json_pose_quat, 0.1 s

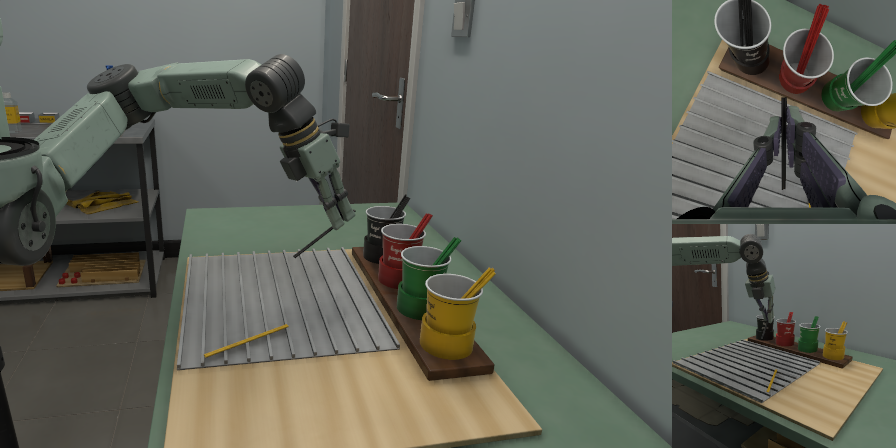R 723 86 162, 45 6 -89, 37 -92 13, 6. Base. Camera 539 -736 455, 20 92 -35, 98 -20 4
{"arm": {"position": [0.723, 0.086, 0.162], "rotation": [0.017, 0.952, 0.200, 0.232], "gripper": 0.006}, "base": [0.000, 0.000, 0.000]}

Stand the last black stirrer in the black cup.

{"arm": {"position": [0.765, 0.119, 0.189], "rotation": [-0.006, 0.933, 0.189, 0.305], "gripper": 0.008}}
